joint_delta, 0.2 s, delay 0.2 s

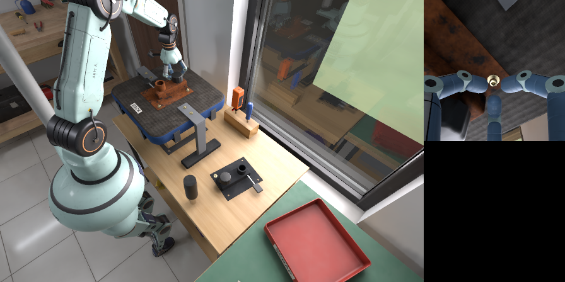R joints -25 29 96 -3 52 8, 469 217 260, 0 -1 -100, 94 33 -1, 19, tips 0 -18 132, 15 9 133, -15 9 133. Torso joints 316. Base. Camera 12 -586 916, 40 46 -79, 75 -66 0

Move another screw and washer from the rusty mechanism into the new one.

R503515511499474498501t500500500i500500500m500500500 B500500500
